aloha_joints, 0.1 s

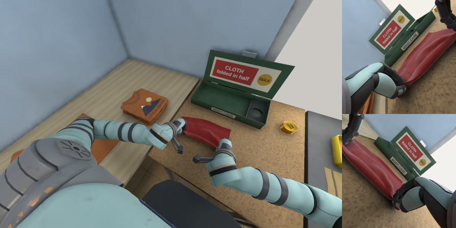R joints 56 25 -78 122 51 -134 143, 392 -4 24, 19 -1 -98, 98 -2 19, 0, tips 13 35 102, 18 46 104, 4 46 104. L joints 25 55 -50 138 28 -96 103, 398 183 24, 21 -1 -98, -98 2 -21, 0, tips 13 -33 103, 18 -45 104, 3 -46 104. Torso joints 213. Base. Camera 144 43 547, 48 36 -80, 51 -86 -8
[0.430, 0.965, -0.875, 2.416, 0.481, -1.682, 1.790, 0.00, 0.013, -0.033, 0.103, 0.018, -0.045, 0.104, 0.003, -0.046, 0.104, 0.979, 0.434, -1.357, 2.123, 0.884, -2.335, 2.499, 0.00, 0.013, 0.035, 0.102, 0.018, 0.046, 0.104, 0.004, 0.046, 0.104, 0.213, 0.000, 0.000, 0.000]

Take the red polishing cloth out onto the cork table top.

[0.428, 0.964, -0.875, 2.419, 0.481, -1.686, 1.791, 0.04, 0.013, -0.029, 0.103, 0.018, -0.049, 0.104, 0.003, -0.051, 0.104, 0.974, 0.435, -1.358, 2.128, 0.882, -2.340, 2.501, 0.04, 0.013, 0.029, 0.103, 0.018, 0.050, 0.105, 0.004, 0.052, 0.105, 0.213, 0.000, 0.000, 0.000]
